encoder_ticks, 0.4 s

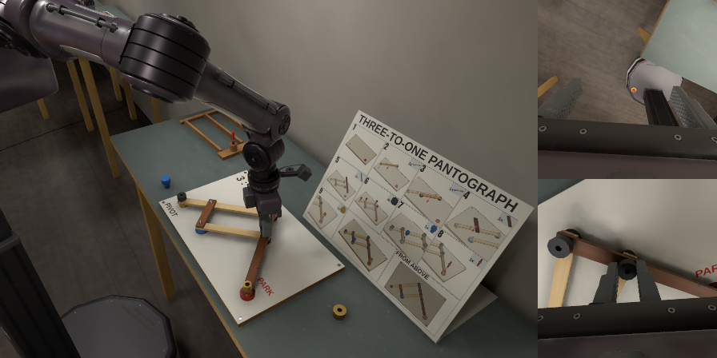R joints 31 91 -70 99 -51 -4 134, 305 -502 58, 0 0 -100, -62 -79 0, 22. L joints -29 130 34 116 -72 29 142, 429 291 355, 0 0 -100, 0 -100 0, 110. Torso joints 889. Base. Camera -227 -935 704, 63 50 -60, 61 -79 -1
2399,3088,1250,3174,1470,1998,3576,22,1713,3526,2440,3367,1228,2382,3669,110,889,0,0,2048

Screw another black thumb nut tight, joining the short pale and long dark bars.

2394,3087,1256,3175,1468,1997,3883,37,1713,3526,2440,3367,1229,2382,3669,110,889,0,0,2048
